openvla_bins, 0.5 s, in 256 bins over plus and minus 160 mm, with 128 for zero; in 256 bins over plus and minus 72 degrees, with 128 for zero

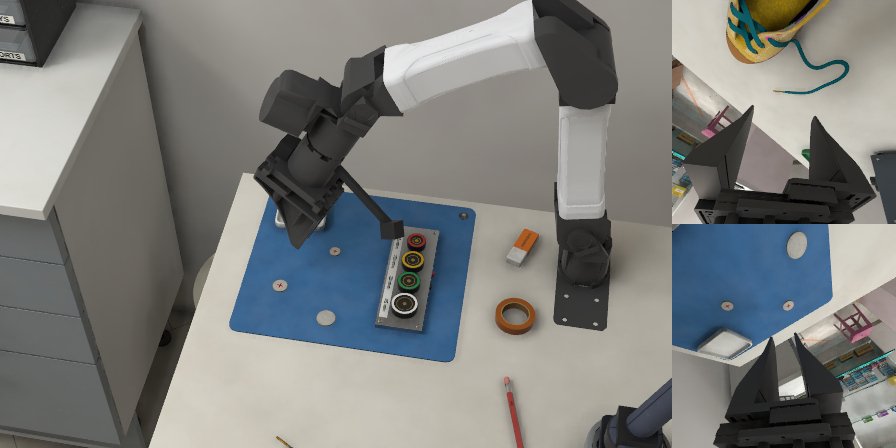R -43 15 1473, -47 61 64, -41 49 -77, 27. L -53 392 1105, -32 56 76, 44 80 -41, 75. Camera 1195, -2 -66 -75

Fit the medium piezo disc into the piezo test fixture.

105 154 138 152 96 96 91 128 128 128 128 128 128 255
